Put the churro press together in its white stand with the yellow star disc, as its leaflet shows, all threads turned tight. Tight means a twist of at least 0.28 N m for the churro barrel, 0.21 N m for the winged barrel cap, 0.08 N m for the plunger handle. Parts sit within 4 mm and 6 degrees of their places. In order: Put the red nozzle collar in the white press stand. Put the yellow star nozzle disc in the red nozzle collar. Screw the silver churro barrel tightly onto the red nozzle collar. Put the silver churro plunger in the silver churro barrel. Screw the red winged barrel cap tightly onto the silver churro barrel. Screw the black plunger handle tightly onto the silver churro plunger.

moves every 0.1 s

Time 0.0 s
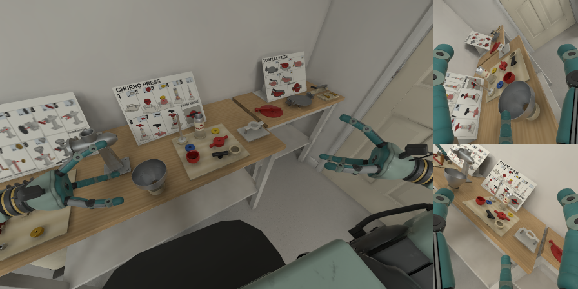C544 R579576326416507553554504584142t500418647i571541647m429541647e620504278 L429585311584516553550518415142t500582647i571459647m429459647e374610218

R500499499 L500499499
hold
L499499500
L499499501501499501500
L498499504501498502500
L498499506501496502500
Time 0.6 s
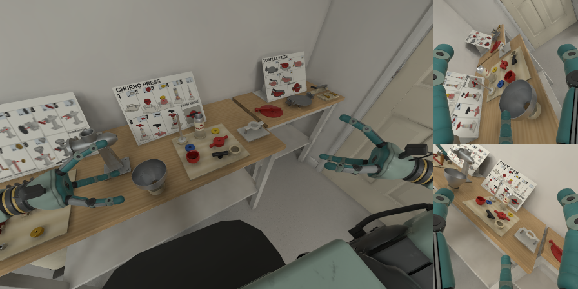C544 R580576326416507553554504584142t500418647i571541647m429541647e620505278 L429586312583516554551519416142t500582647i571459647m429459647e374610219

L497499508501495503500e497496503
L496499510502494504500e497495503
L494499513503493505500e496494504
L493499515503492505500e496494505
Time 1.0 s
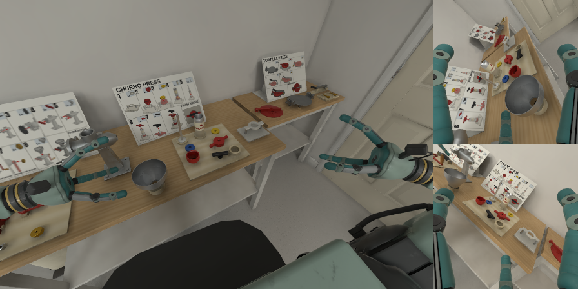C544 R580576326416507553554504584142t500418647i571541647m429541647e620505278 L428586316578519559555523420142t500582647i571459647m429459647e373609220

L492498517504491505500e496494506
L491496518505491506500e495493506
L490494520506490507500e495492507
L489492521507489508500e495491507
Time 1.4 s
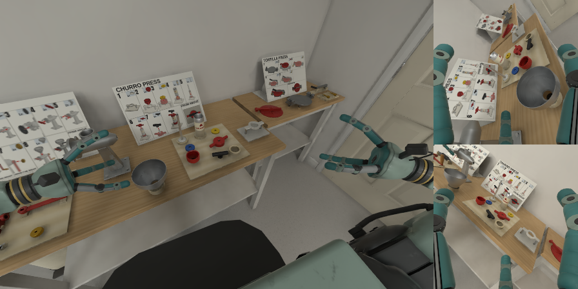C544 R580576326416507553554504584142t500418647i571541647m429541647e620504278 L425585322571520568561531427142t500582647i571459647m429459647e372607221

L488490522509488508500e495491507
L488488522510488509500e495491507
L487485522512488509500e494490507
L487481521514488510500e494489508
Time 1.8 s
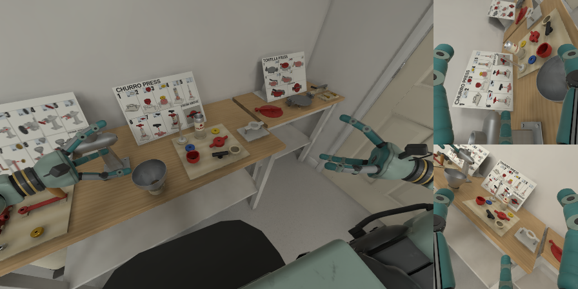C544 R580577326416507553554504584142t500418647i571541647m429541647e620505278 L420581330559519578566545440142t500582647i571459647m429459647e370604223

L487477520515488510500e493488507
L488473519517488511500e493487507
L489469517519489511500e493487508
L491465514521490512500e493486507
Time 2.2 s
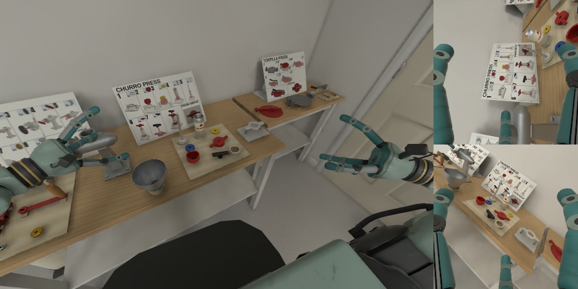C544 R580577326416507553554504584142t500418647i571541647m429541647e620505278 L416573337547509588566562458142t500582647i571459647m429459647e368600226

L494462510522492513500e493486507
L498459507524493514500e493485507
L502457503526495514500e494485507
L507456499527497515500e493484506
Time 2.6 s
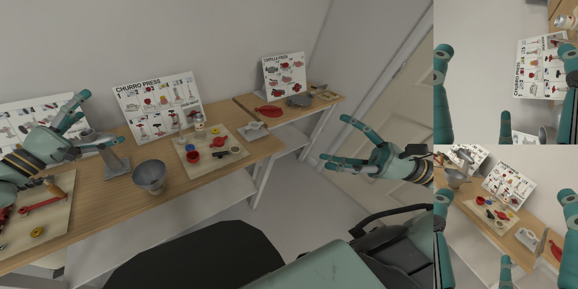C544 R580576326416507553554504584142t500418647i571541647m429541647e620504278 L415560340540492591558580481142t500582647i571459647m429459647e366595228

L512455493527500516500e493483506
L517456488528502517500e493482505
L523459483528504518500e493482505
L528463479528506519500e493482504
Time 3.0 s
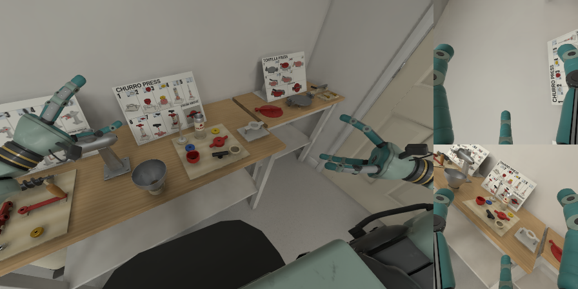C544 R580576326416507553554504584142t500418647i571541647m429541647e620505278 L421546336545473585541591507142t500582647i571459647m429459647e363589229

L533469474527508521500e493481503
L537475470527510523500
L541483466526512524500
L542491464524514526500e494480502
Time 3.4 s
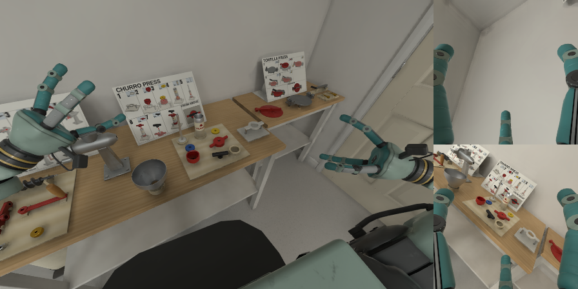C544 R580577326416507553554504584142t500418647i571541647m429541647e620505278 L433538327561464570520593531142t500582647i571459647m429459647e361584230

L543499461523515527500e494480502
L543506458522517530500e494479502
L544513454522519532500e494479502
L540518451521520534500e495478502
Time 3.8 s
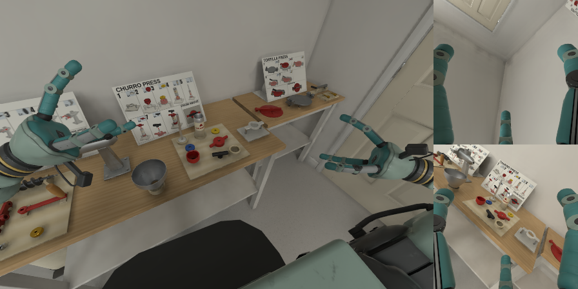C544 R580576326416507553554504584142t500418647i571541647m429541647e620504278 L448540313583472549499586551142t500582647i571459647m429459647e359577230

L537523450521521535500e495477503
L530529450520521537500e495476502
L523535452519520539500e496476503
L513540457517519541500e496476503
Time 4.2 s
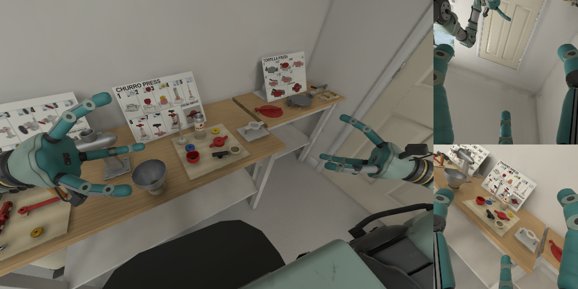C544 R580577326416507553554504584142t500418647i571541647m429541647e620505278 L458550297597501525481568571142t500582647i571459647m429459647e358570230

L503545463515516542500e497478502
L492547471512513543500e498477503
L482547479511510543500e498477502
L473545486509507543500e498477502
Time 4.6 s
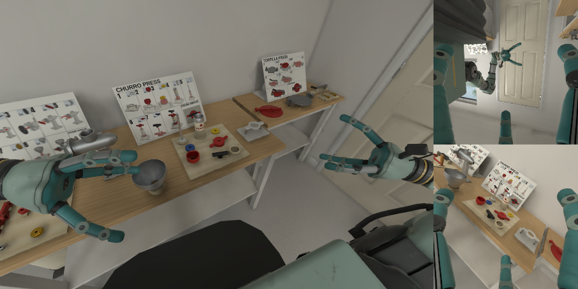C544 R580576326416507553554504584142t500418647i571541647m429541647e620505278 L456567288590542514466545583142t500582647i571459647m429459647e357563231

L466541491508504542500e499478502
L459536496507500541500e499479500
L454529500507497539500e499479498
L451523504507494537500e499481498
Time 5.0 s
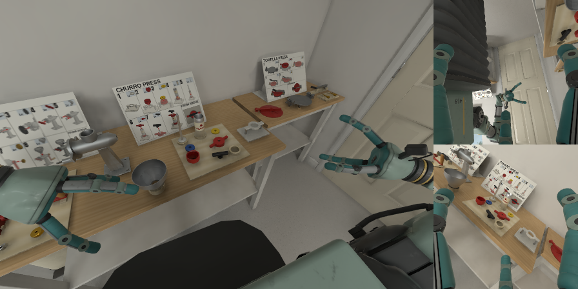C544 R580577326416507553554504584142t500418647i571541647m429541647e620505278 L442580287564575519452520585142t500582647i571459647m429459647e356557230

L449516505506492535500e499481497
L448509507506490533500e500483499
L449503507506488531500
L450498506506487528500
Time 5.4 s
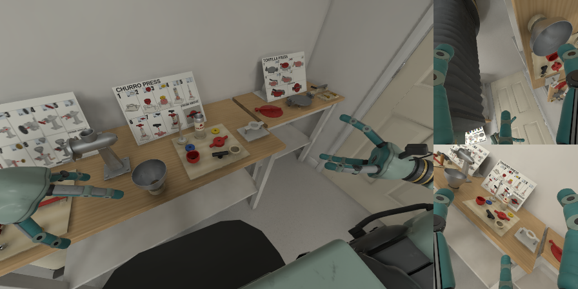C544 R580576326416507553554504584142t500418647i571541647m429541647e620505278 L425583290531590529440495580142t500582647i571459647m429459647e356551229

L453493505506486525500
L455490504506486523500e500487497
L458487503506485521500e500488498
L462485502506485519500e500489499
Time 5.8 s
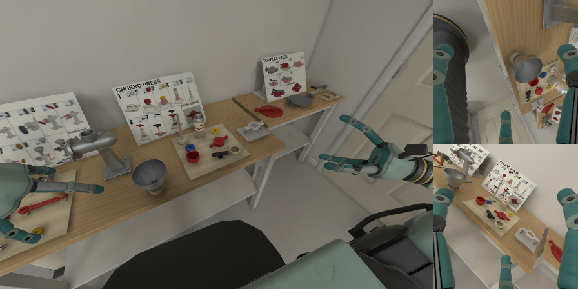C544 R580577326416507553554504584142t500418647i571541647m429541647e620505279 L410581292503593538432474569142t500582647i571459647m429459647e356546227

L466484501506486516500e501490499
L469484500506487514500e501491498
L473484499506488512500e500492497
L476485498506488510500e500492496
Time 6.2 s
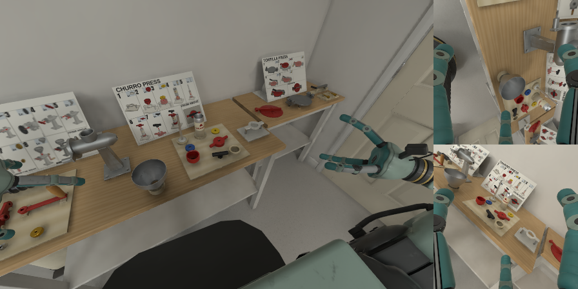C544 R580576326416507553554504584142t500418647i571541647m429541647e620504278 L400576292483589543428459557142t500582647i571459647m429459647e356543226

L479486497506489509500e501492497
L482487497505490507500e500496498
L485488497504492506500
L488490497504493505500
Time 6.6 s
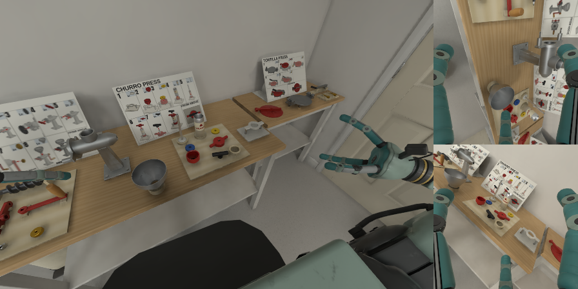C544 R580576326416507553554504584142t500418647i571541647m429541647e620505279 L394572292472585545426451546142t500582647i571459647m429459647e356541225

L491492498503495504500
L494494498502496503500
L496496498
hold
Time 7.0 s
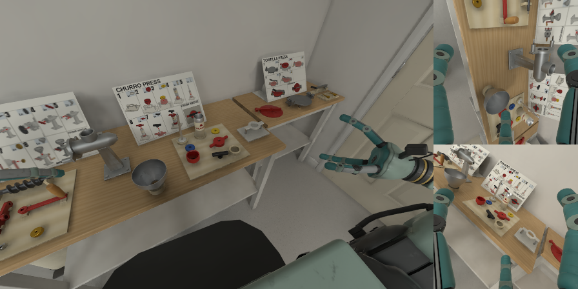C544 R580576326416507553554504584142t500418647i571541647m429541647e620505279 L392570292467583546426448542142t500582647i571459647m429459647e356540225

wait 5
L500498498
hold
hold
hold
hold
B501497500
B504491499
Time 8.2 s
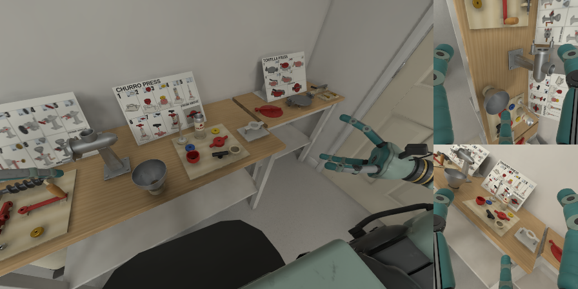C544 R580576326416507553554504584142t500418647i571541647m429541647e620505279 L391570291467583546426448542142t500582647i571459647m429459647e357540225

B509483498
B513475496
B517467495
B521459494
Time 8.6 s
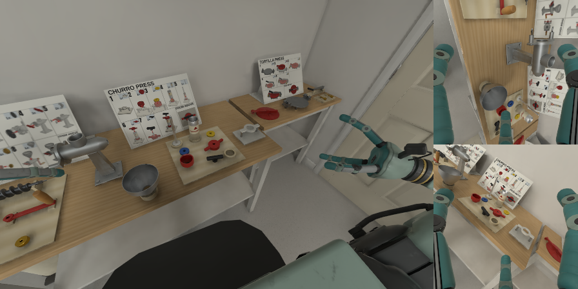C543 R584575326416507553553504584142t500418647i571541647m429541647e626503279 L396569291467583546426448542142t500582647i571459647m429459647e362539224

B524452494
R501499499 B527447493
B529443492
B531439491
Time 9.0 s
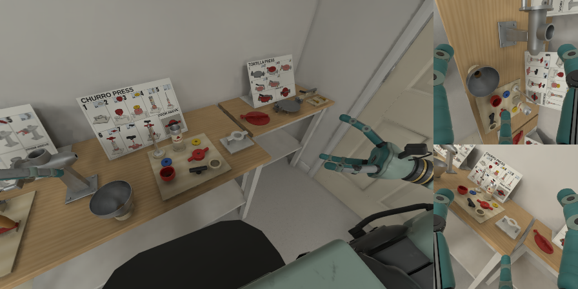C543 R585576327416507554555504584142t500418647i571541647m429541647e626504279 L397569295468583546426448543142t500582647i571459647m429459647e361539228

B532435491
B533434491
L502498499 B533433491
B533434491
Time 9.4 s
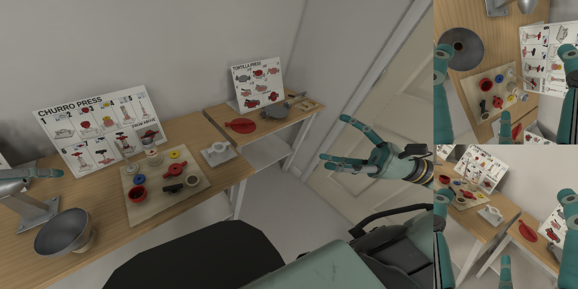C542 R583575332416507553554504584142t500418647i571541647m429541647e624503285 L395569297467583545426448542142t500582647i571459647m429459647e361539230

L500498498501500500500 B532436491
B531439492
B529442492
B526447493
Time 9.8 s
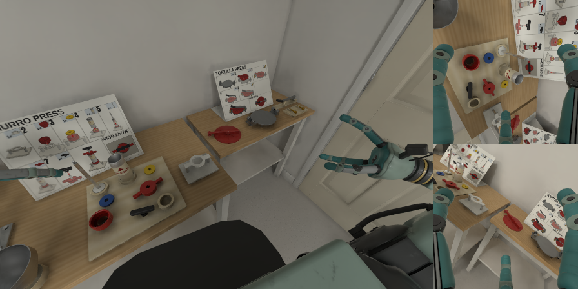C544 R585580332416507554554504584142t500418647i571541647m429541647e625508284 L397573299467583546426447542142t500582647i571459647m429459647e361544231

B523453493
B520460494
B517467495
B513475497
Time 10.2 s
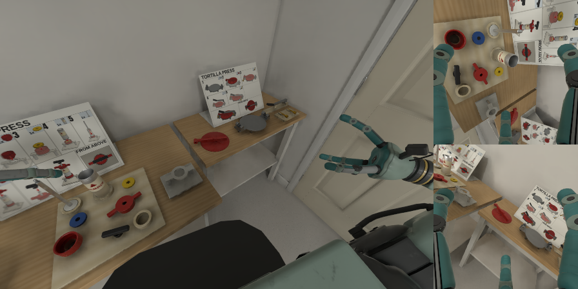C544 R579574327416507554554504584142t500418647i571541647m429541647e619502279 L391567293467582546426447542142t500582647i571459647m429459647e355538225

B509483498
B504492499
hold
hold
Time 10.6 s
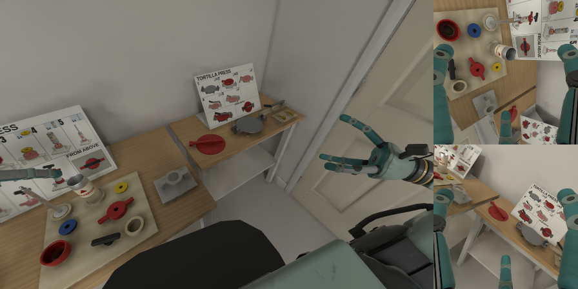C544 R582581323416507554554504584142t500418647i571541647m429541647e622508275 L394574289467583546426447542142t500582647i571459647m429459647e359544221

hold
hold
hold
hold
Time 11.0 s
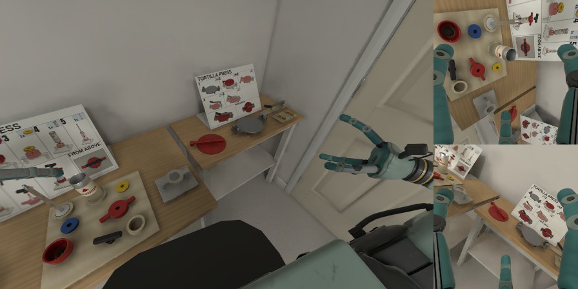C544 R581577326416507554554504584142t500418647i571541647m429541647e621505278 L393570293468582546426447542142t500582647i571459647m429459647e357540227

hold
hold
hold
hold
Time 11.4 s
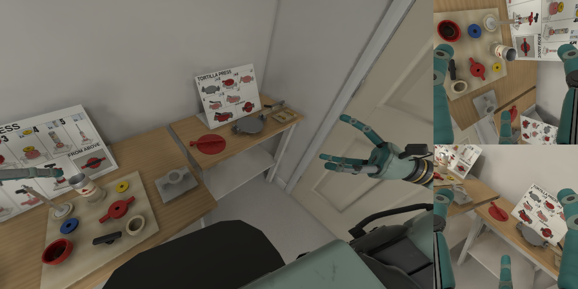C544 R581577326416507554554504584142t500418647i571541647m429541647e621505278 L392570293468582546426447542142t500582647i571459647m429459647e357540226

hold
L498509497497500498500t500498500i498501500m502501500
L495521495494500496500t500490500i491505500m509505500
L491539491490500492500t500488500i490506500m510506500
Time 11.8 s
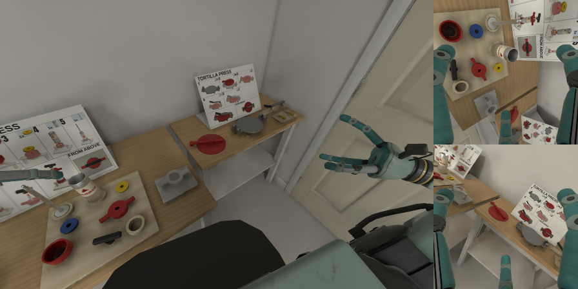C544 R581577326416507554554504584142t500418647i571541647m429541647e621505278 L392572293469584544426449544141t500579647i568461647m432461647e356542225

L487553489486500490500t500489500i490506500m510506500
L485563487483500488500t500493500i491505500m509505500
L484569486482500487500t500494500i490506500m510505500
L484571485481500486500t500495500i490505500m510505500
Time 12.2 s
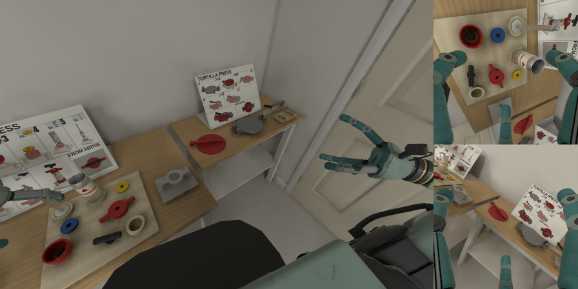C544 R581577326416507554554504584142t500418647i571541647m429541647e621505278 L388591289479593529421467551113t500566647i555468647m445468647e355551220

L484572485481500486500t500494500i491505500m509506500
L484569485482500487500t500493500i490506500m509506500
L485564487484500488500t500492500i496502500m504502500
L488552489487500491500t500492500i496502500m504502500
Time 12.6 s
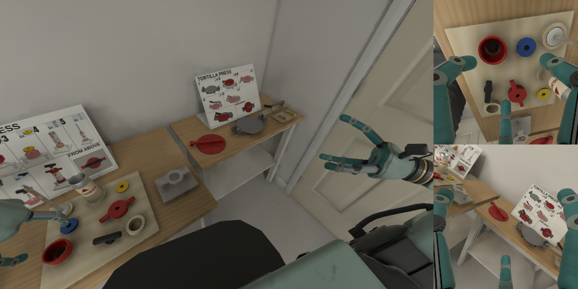C544 R581577326416507554554504584142t500418647i571541647m429541647e621505278 L383614284494599509417490555091t500558647i544474647m455474647e355558216

L491538492490500493500t500492500i497502500m503502500
L495522494t500501500i496503500m504503500
Lt500489499i481511496m519511496
Lt500496500i499500500m501500500
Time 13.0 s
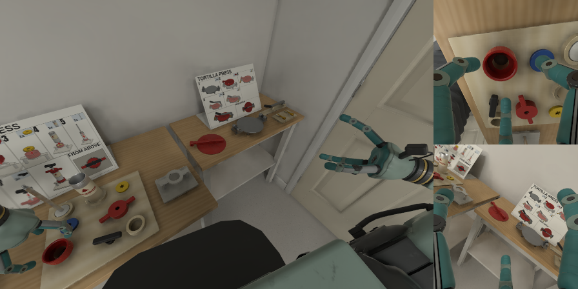C544 R581577326416507554554504584142t500418647i571541647m429541647e621505278 L381624282500600500417500556077t500552647i538478646m462478646e355562217

L500500499t500487499i489506498m511506498
Lt500502500i509495501m491495501
Lt500503500
Lt500505500
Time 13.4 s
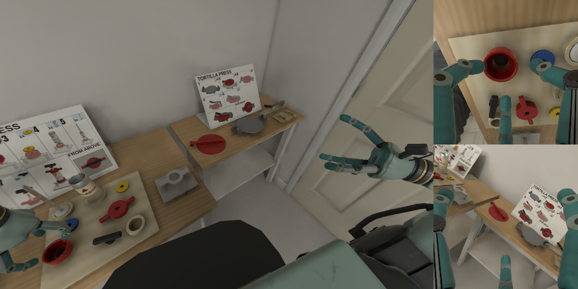C544 R581577326416507554554504584142t500418647i571541647m429541647e621505278 L381624282500600500417500556073t500546647i538478646m462478646e355562217

hold
L500500498m499499500
L502509495
L503519491500500499500
